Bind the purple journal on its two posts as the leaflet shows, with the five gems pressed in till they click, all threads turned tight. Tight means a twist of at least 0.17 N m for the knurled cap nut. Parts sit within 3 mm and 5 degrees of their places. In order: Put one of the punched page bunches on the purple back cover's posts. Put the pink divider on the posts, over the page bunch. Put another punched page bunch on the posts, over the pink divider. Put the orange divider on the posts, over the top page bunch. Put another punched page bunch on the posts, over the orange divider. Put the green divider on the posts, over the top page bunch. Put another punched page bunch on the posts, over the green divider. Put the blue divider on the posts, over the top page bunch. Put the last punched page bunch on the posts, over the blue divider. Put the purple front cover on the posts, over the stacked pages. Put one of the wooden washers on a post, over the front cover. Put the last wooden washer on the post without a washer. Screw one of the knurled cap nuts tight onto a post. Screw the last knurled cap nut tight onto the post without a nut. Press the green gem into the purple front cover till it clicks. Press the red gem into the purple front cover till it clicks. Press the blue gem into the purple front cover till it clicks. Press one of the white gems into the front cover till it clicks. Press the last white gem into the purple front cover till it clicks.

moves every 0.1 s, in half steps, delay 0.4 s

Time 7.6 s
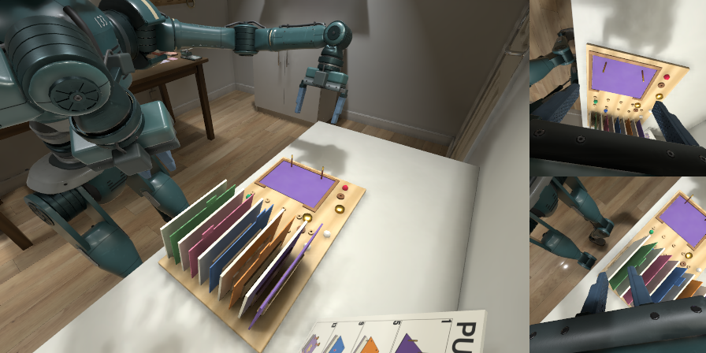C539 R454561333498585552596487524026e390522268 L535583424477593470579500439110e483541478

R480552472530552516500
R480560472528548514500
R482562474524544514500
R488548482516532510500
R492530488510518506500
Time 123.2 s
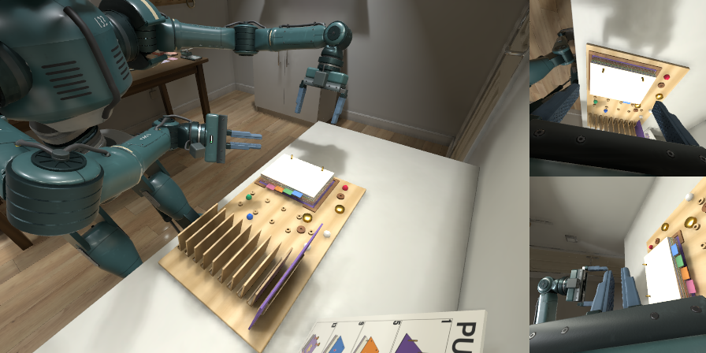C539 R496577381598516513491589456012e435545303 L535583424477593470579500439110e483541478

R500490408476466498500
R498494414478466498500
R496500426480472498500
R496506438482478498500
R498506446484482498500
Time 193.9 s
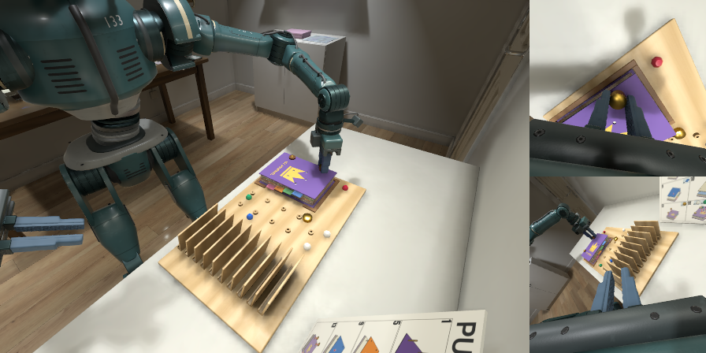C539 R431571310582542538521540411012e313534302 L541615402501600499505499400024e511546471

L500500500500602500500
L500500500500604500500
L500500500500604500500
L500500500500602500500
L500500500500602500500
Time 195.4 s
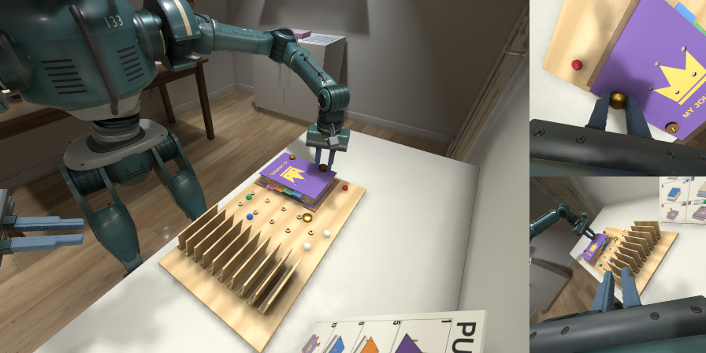C539 R431571310582542538521540411012e313535302 L541615402501600499406501535024e511544470

hold
hold
L500500500500532500500
L500500500500566500500
L500500500500576500500
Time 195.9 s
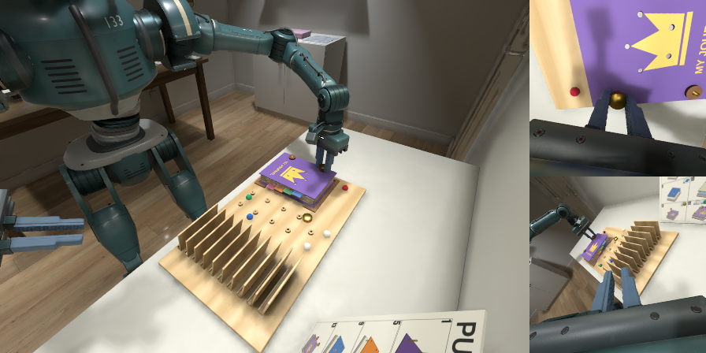C539 R431571310582542538521540411012e313535302 L541615402501600499444501583024e511544470

L500500500500578500500
L498500500500578500500
L500500500500572500500
L500500500500546500500
hold
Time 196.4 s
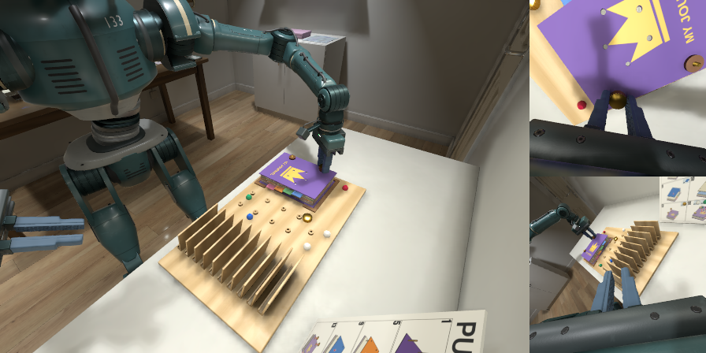C539 R431571310582542538521540411012e313535302 L541615402501600499486501599025e511544470

hold
hold
L500500502500538500500e502492500
L500500502500574500500
L500500500500586500500
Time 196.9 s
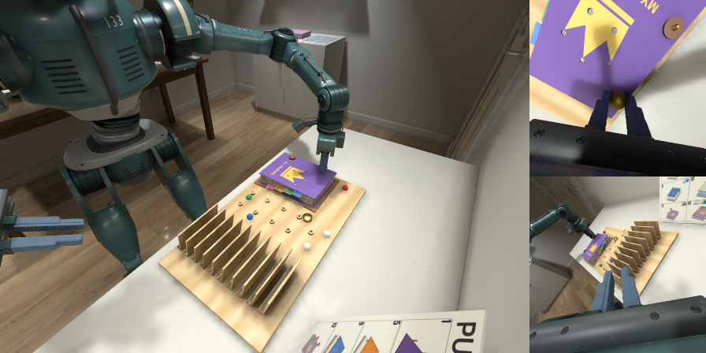C539 R431571310582542538521540411012e313535302 L541615402501600499527501596024e511544470

L500500500500582500500
L500500500500550500500
L500500500500518500500
hold
hold
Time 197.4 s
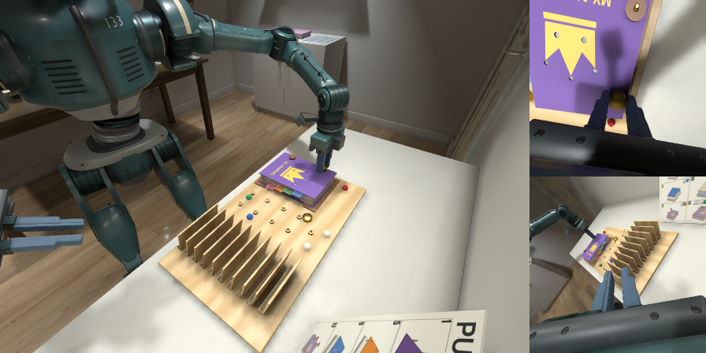C539 R431571310582542538521540411012e313535302 L540615402501600499571500571025e512543470

L500500500500500500510
L500500500500500500508
hold
hold
L500494500
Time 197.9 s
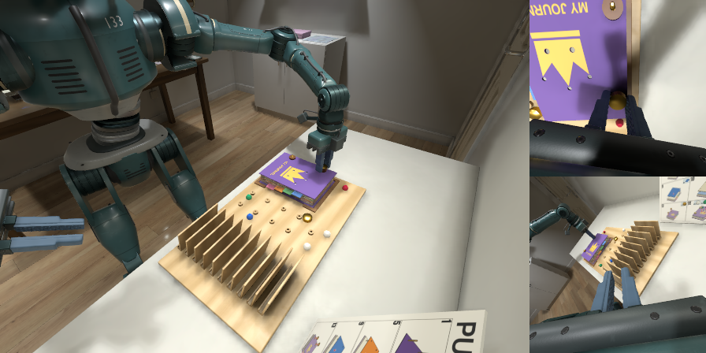C539 R431571310582542538521540411012e313535302 L540615402501600499580500560025e512543470

L500484500
L498468494500496500500
L494452484500488500500
L486456462500470500500
L474476432500446500500
L466494412502432500500
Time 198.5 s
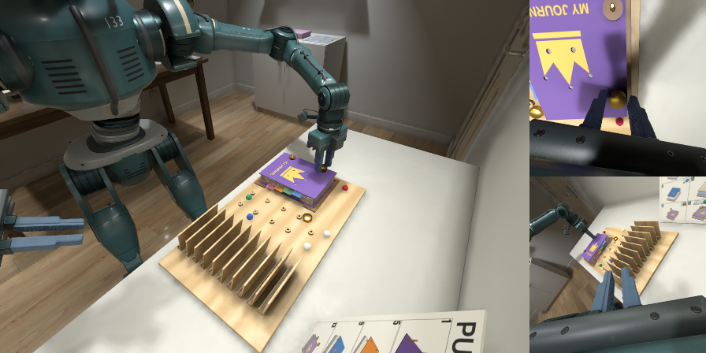C539 R431571310582542538521540411012e313535302 L540613402501600499580500559032e512543471

L464500406502426500500e514518422
L462502406502424500500
L462500408500426500500
L466508416500432500500
L472520430500442500500
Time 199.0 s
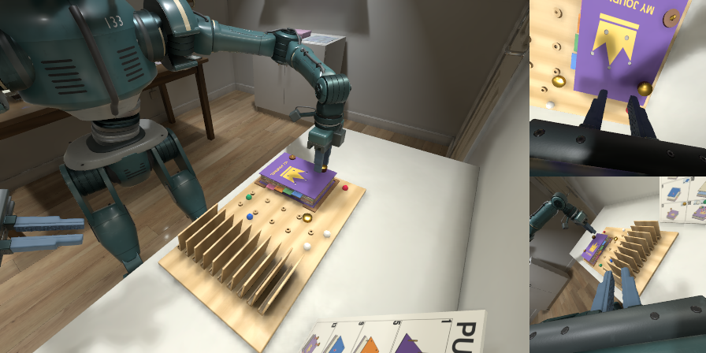C539 R431571310582542538521540411012e313535302 L535605389501600499553500585032e514545461

L480532452500462500500
L490540478500482500500
L498538496
L500528502
L500514500
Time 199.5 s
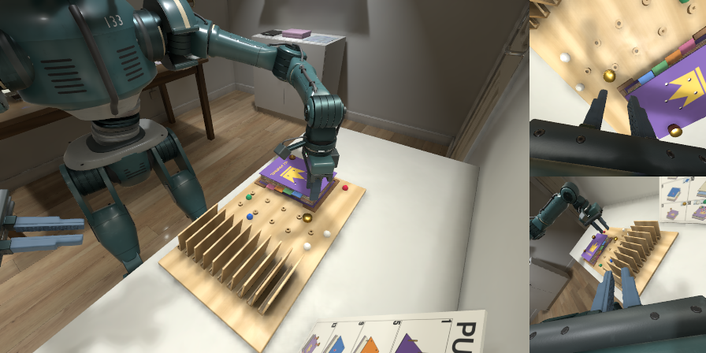C539 R431571310582542538521540411012e313534302 L526607365500600500490500599032e515550439

hold
hold
hold
L500504500
L500512500
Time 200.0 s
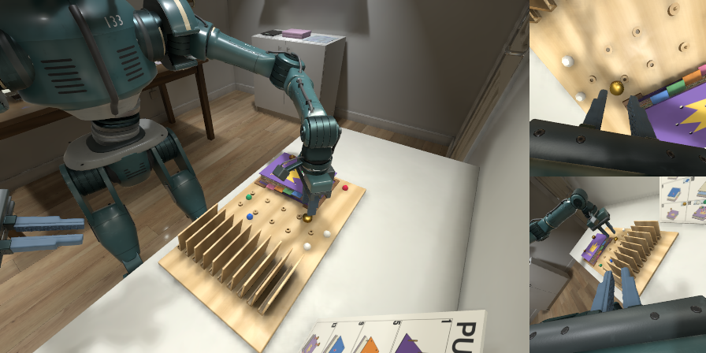C539 R431571310582542538521540411012e313534302 L524615362500600500482500598032e514554436

L500520500
L500526498
L500528498
L500528500
L500522500
L498516500
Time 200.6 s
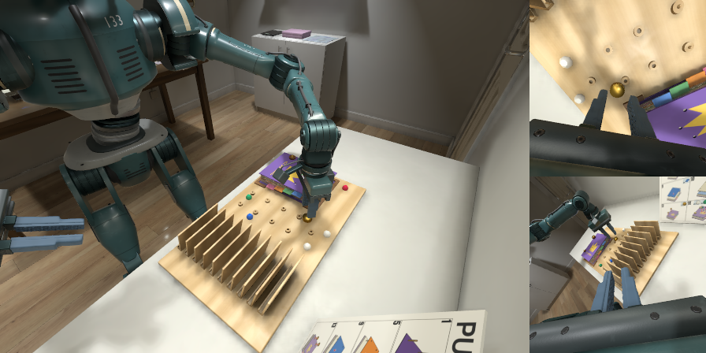C539 R431571310582542538521540411012e313534302 L525618362500600500482500598032e513555436

L500510500
L500506500
hold
hold
hold
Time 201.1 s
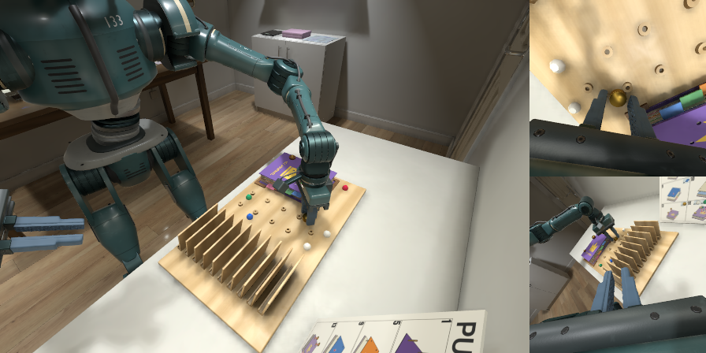C539 R431571310582542538521540411012e313534302 L524624362500600500482500598032e512558435

L500500500500500500468
hold
hold
hold
L500494500
L500482500
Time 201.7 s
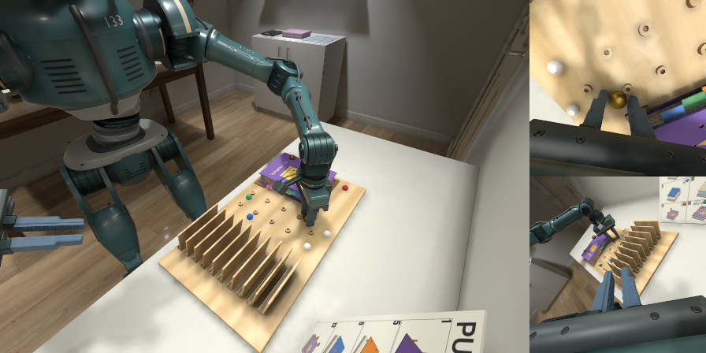C539 R431571310582542538521540411012e313534302 L524625362500600500482500598028e512558435

L500460500
L500436500
L502424506500488500500e514466512
L500426518500466500500e514464522
L498446532500444500500e508480534
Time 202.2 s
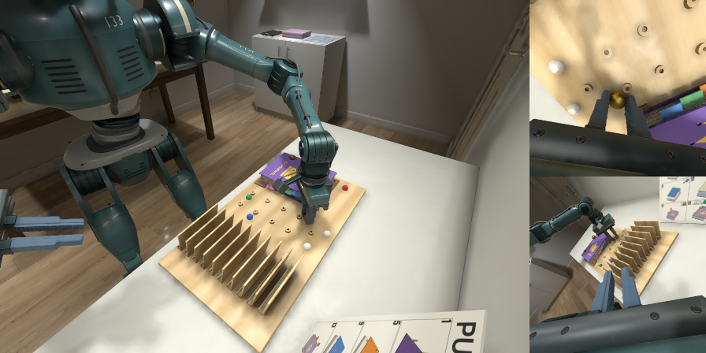C539 R431571310582542538521540411012e313534302 L524623362500600500482500598024e512557435

L496476544502426502500e502494542
L496496550502416502500
L496500550502412500500
L496500550502412500500
L496500550500410500500
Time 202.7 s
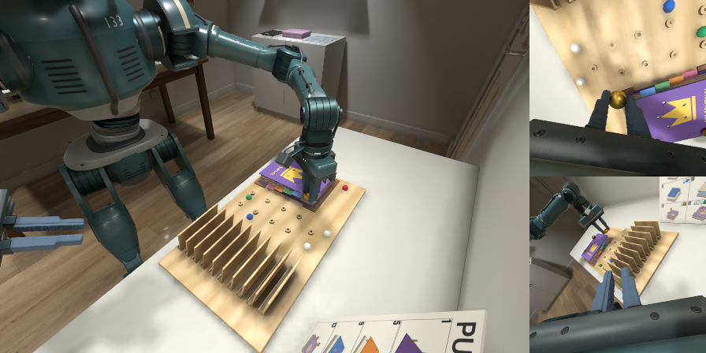C539 R431571310582542538521540411012e313535302 L524606366501600500459501591024e515550441

L498500550500412500500
L498500550502412500500
L496500550502410500500
L496500550500410500500
L498500550500412500500
